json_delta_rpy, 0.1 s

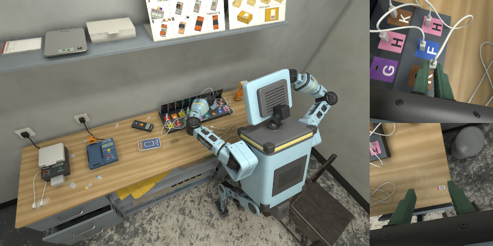R 432 -346 1106, 26 1 -97, -1 -100 -1, 55. L 601 13 905, 0 -63 -78, -100 0 0, 10. Base. Camera -227 762 2036, 54 -30 -78, -41 -91 6

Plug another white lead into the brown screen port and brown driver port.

{"left": {"position": {"x": 6.3, "y": 4.1, "z": -7.9}, "rotation": {"roll": -0.2, "pitch": 0.3, "yaw": 0.2}, "grip": 0.00}}
